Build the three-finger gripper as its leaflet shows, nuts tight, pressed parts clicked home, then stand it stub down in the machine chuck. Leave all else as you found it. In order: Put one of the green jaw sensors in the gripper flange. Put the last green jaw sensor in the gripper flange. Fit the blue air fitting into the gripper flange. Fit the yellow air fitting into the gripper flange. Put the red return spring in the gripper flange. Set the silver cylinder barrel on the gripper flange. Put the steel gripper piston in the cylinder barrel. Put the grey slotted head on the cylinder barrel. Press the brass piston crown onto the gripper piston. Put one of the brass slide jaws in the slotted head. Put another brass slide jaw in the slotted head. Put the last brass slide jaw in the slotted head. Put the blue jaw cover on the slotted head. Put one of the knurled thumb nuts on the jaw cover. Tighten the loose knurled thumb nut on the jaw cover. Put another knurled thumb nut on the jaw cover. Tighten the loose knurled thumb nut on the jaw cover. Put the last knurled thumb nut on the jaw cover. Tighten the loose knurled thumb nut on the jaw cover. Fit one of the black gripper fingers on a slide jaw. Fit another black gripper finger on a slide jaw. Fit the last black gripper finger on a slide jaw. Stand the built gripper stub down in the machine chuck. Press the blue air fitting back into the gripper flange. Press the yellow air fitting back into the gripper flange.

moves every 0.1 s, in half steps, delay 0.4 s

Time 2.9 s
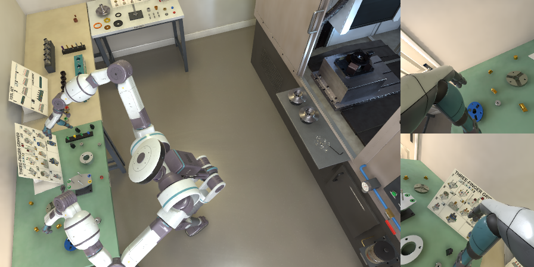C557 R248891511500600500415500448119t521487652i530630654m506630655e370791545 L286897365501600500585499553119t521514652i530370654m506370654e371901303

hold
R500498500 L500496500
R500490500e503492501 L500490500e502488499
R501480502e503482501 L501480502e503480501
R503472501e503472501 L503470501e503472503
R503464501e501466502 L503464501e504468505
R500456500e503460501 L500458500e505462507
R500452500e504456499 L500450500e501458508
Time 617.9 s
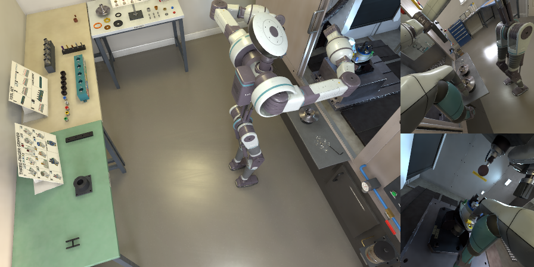C557 R739875659520598499598480496084t521486651i522627654m508554593e696832545 L628897681504600502465499594019t522469653i523415655m509445593e513821717

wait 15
R503500501
R504500500
R504500500
R504500500
Ri499504499
R504502500
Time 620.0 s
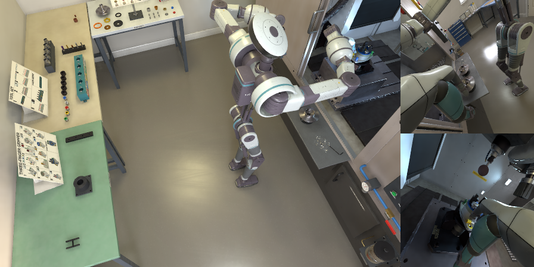C557 R739876659520598499598480496084t521486651i522627654m508554593e696832545 L628897681504600502465499594019t522469653i523415655m509445593e513821717

Ri500505498
Ri500506498
hold
Ri500506498 L502500499
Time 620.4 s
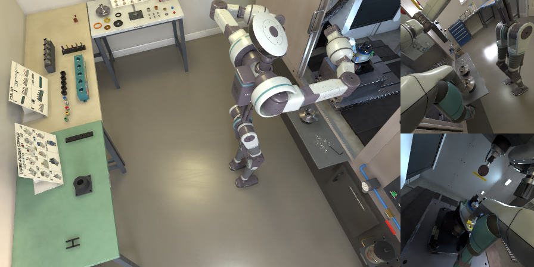C557 R739875659520598499598480496084t521486651i522626654m508554593e696832545 L628897681504600502465499594019t522469653i523415655m509445593e513821717

hold
Ri500505498
hold
hold
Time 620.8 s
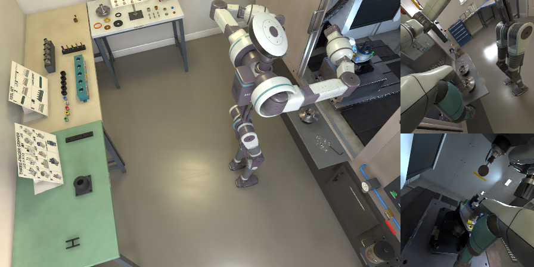C557 R739876659520598499598480496085t521486651i521628653m508554593e696832545 L628897681504600502465499594019t522469653i523415655m509445593e513821717

Ri500506498
hold
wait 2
Ri500505497
hold
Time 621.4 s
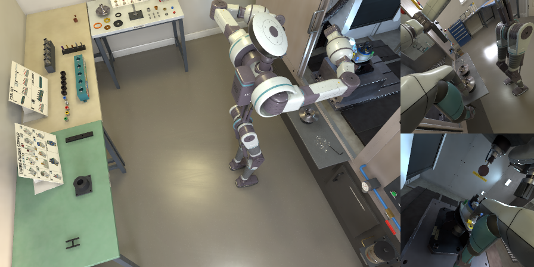C557 R739876659520598499598480496085t521486651i522629653m508554593e696832545 L628897681504600502465499594019t522469653i523415655m509445593e513821717

Ri500504498
Ri500502500
Ri500498501
Ri501498501
Ri501498500
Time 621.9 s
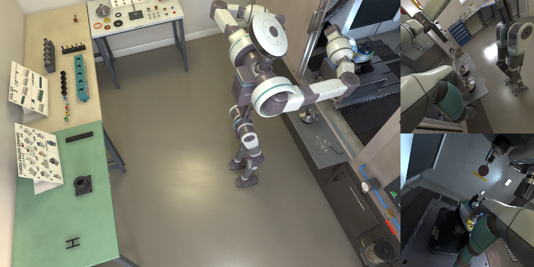C557 R739876659520598499598480496085t521486651i522629652m508554593e696832545 L628897681504600502465499594019t522469653i523415655m509445593e513821717

Ri500497501
hold
R498500501i499503500
R498502501i499505499
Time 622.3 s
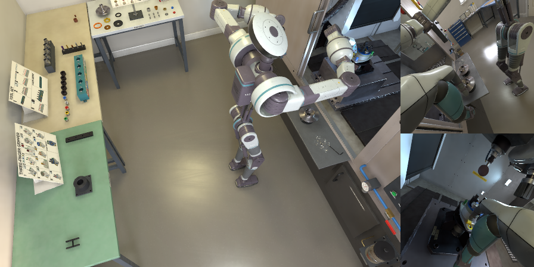C557 R740876659520598499598480496084t521486651i522626653m508554593e696832545 L628897681504600502465499594019t522469653i523415655m509445593e513821717

R498504501i500504499
R500504500i500504499
R500506500i500504499
R500508500
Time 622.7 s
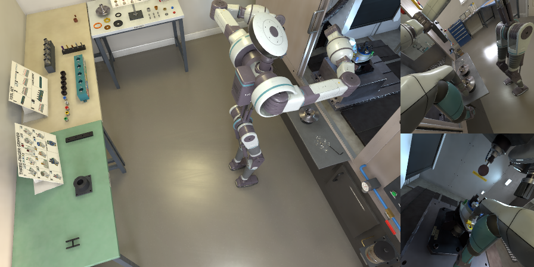C557 R740876659520598499598480496083t521486652i522626654m508554593e696832545 L628897681504600502465499594019t522469653i523415655m509445593e513821717

R502508499i500504498
R502508499
R502508499i500505498
R500508500
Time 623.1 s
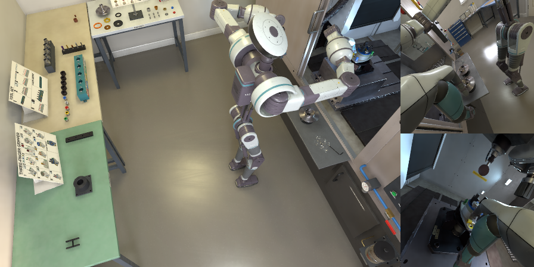C557 R739877659520598499598480496085t521486651i521628653m508554593e696832545 L628897681504600502465499594019t522469653i523415655m509445593e513821717

R500508500i500507498
R502510499
R504510500
R504510500e500498500
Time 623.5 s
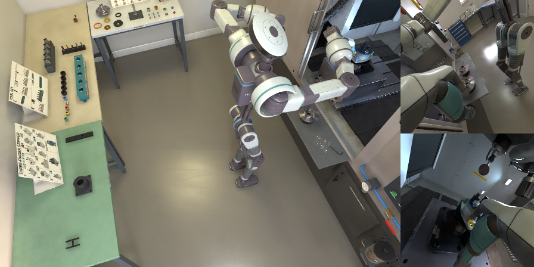C557 R739878659520598499598480496084t521486651i521627654m508554593e696833545 L628897681504600502465499594019t522469653i523415655m509445593e513821717

R504510499i501504499e500498500
R506510498
hold
Ri501502499
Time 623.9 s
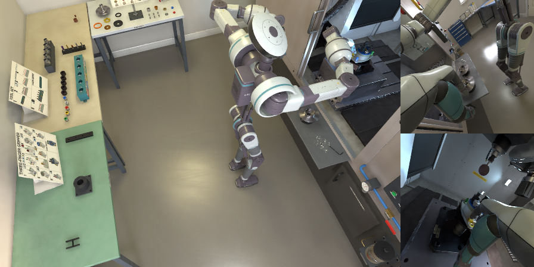C557 R739878659521598499598479496086t521486651i521630652m508554593e696834545 L628897681504600502465499594019t522469653i523415655m509445593e513821717

Ri502502499
R506510500
hold
hold
Ri501504499
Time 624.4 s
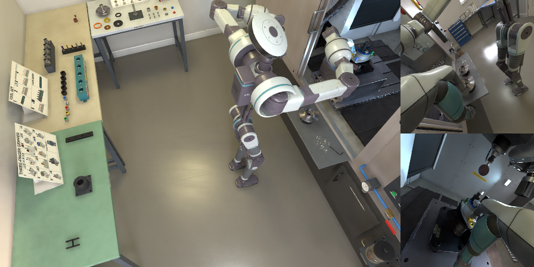C557 R739879659522598499597478496085t521486651i521630653m508554593e696833545 L628897681504600502465499594019t522469653i523415655m509445593e513821717

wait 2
R506508500
R506504500
R506502500
R506502500
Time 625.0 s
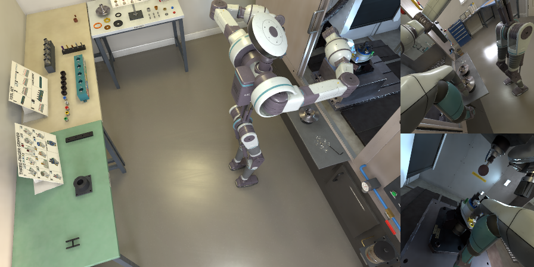C557 R739879659522597499597478496086t521486651i521630653m508554593e696833545 L628897681504600502465499594019t522469653i523415655m509445593e513821717

Ri502502499
R504502499
hold
hold
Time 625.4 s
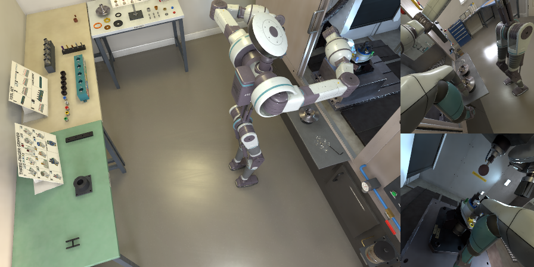C557 R739878659522598499598478496085t521486651i521630653m508554593e696833545 L628897681504600502465499594019t522469653i523415655m509445593e513821717

Ri500505498
hold
hold
Ri500505498
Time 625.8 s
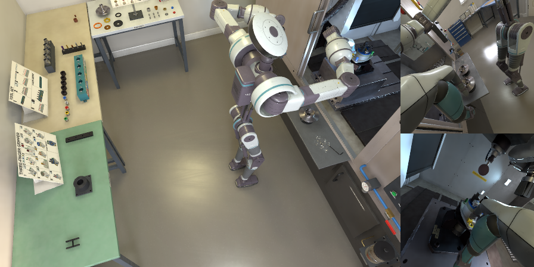C557 R739878659521598499598479496085t521486652i522628653m508554593e696833545 L628897681504600502465499594019t522469653i523415655m509445593e513821717

Ri500505498
hold
Ri499506498
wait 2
R502504499
hold
R501502497
R499502496
R499502496i500502499
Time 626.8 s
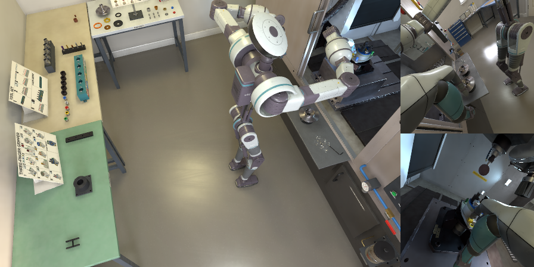C557 R739878659521598499598479496086t521486652i521631652m508554593e696833545 L628897681504600502465499594019t522469653i523415655m509445593e513821717

R497502497
R497502497
R495502498i500500501
R495500498i500498501
R495500498
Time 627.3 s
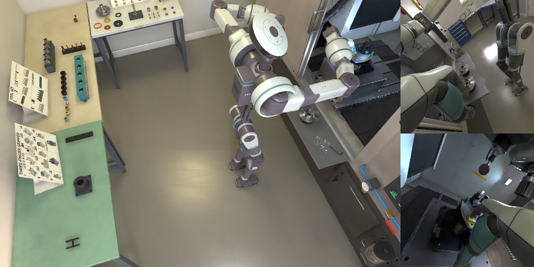C557 R738878659520598499598480496087t521486651i522632652m508554593e696833545 L628897681504600502465499594019t522469653i523415655m509445593e513821717

R497502497i500497501
hold
R499504498i500499500
hold
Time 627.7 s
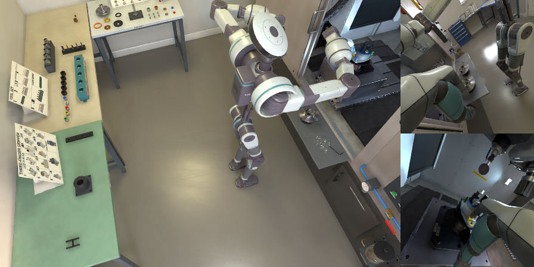C557 R737878658520598499598480496086t521486651i522632652m508554593e696833544 L628897681504600502465499594019t522469653i523415655m509445593e513821717

hold
Ri500503499
Ri500504498
Ri500505498
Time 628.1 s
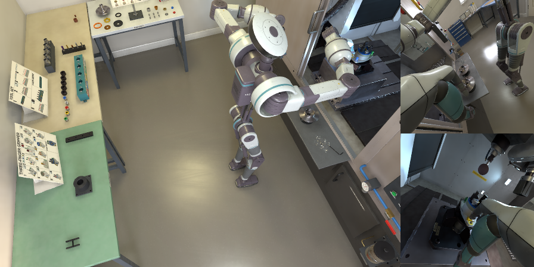C557 R737878658521598499598479496084t521486651i522627654m508554593e696833544 L628897681504600502465499594019t522469653i523415655m509445593e513821717

hold
hold
Ri499505498
hold
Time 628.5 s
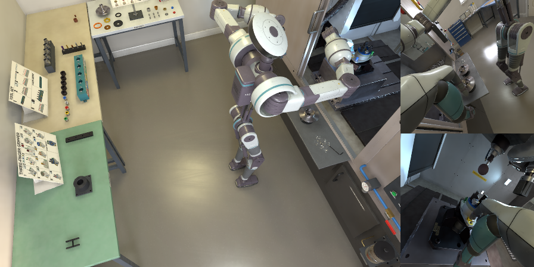C557 R737878658521598499598479496084t521486652i522627654m508554593e696833544 L628897681504600502465499594019t522469653i523415655m509445593e513821717

Ri500505498
hold
hold
hold
hold
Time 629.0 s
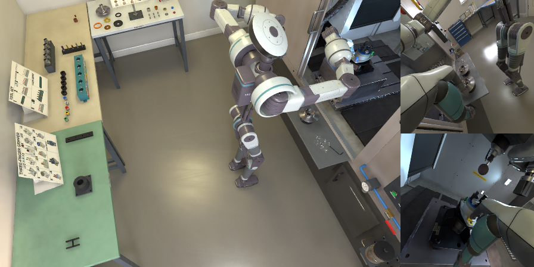C557 R737878658521598499598479496085t521486652i521628653m508554593e696833544 L628897681504600502465499594019t522469653i523415655m509445593e513821717

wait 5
R499502498
R497502497
R497502497
R495502498
R495500498
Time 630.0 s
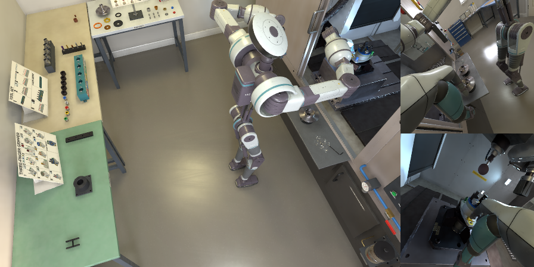C557 R737878658521598499598479496085t521486651i522630653m508554593e696833544 L628897681504600502465499594019t522469653i523415655m509445593e513821717

R495500498i499503498
R497500497
R497500499
R497498499
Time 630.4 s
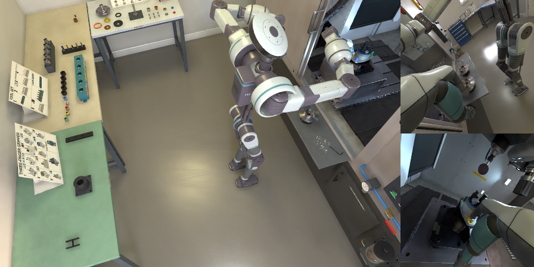C557 R736878658521598499598479496085t521486651i522629653m508554593e696834543 L628897681504600502465499594019t522469653i523415655m509445593e513821717

Ri500506497
R498494501i500504498
R500492500i500503499
R500490500i500502499
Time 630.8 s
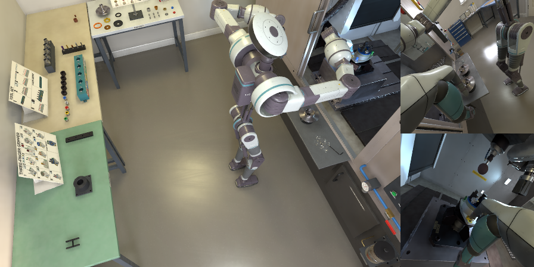C557 R735878657520598499598480496084t521486651i521628653m508554593e697834543 L628897681504600502465499594019t522469653i523415655m509445593e513821717

R500494500
R500496500i500502499
Re501492502
hold
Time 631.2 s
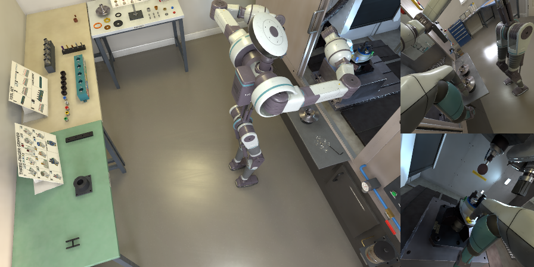C557 R735877657520598499598480496084t521486651i521627653m508554593e697833543 L628897681504600502465499594019t522469653i523415655m509445593e513821717

hold
hold
hold
hold
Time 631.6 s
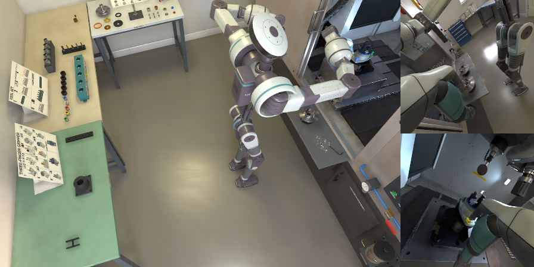C557 R735876657520598499598480496083t521486651i521624654m508554593e697832543 L628897681504600502465499594019t522469653i523415655m509445593e513821717

hold
hold
hold
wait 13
Rt501499500
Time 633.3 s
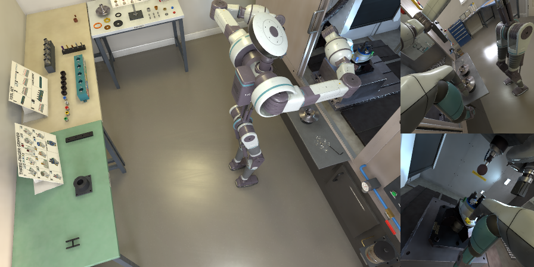C557 R735876657520598499598480496083t521486652i521624654m508554593e697832543 L628897681504600502465499594019t522469653i523415655m509445593e513821717

Rt502499500
Rt500499500
Rt499500500
hold
hold
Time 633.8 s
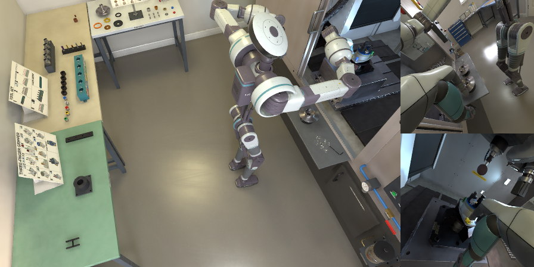C557 R735876657520598499598480496083t522486652i521624654m508554593e697832543 L628897681504600502465499594019t522469653i523415655m509445593e513821717

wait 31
R501500502497500499500t500506501i500499500
R503500501494498496500t500509501i500496500
R505498502489498494500t500511501i500493500
R507498501484496493500t500511501i500494499
R510498503482496492500t500511500i500495498
R512500502481496490500t500511500i500494499
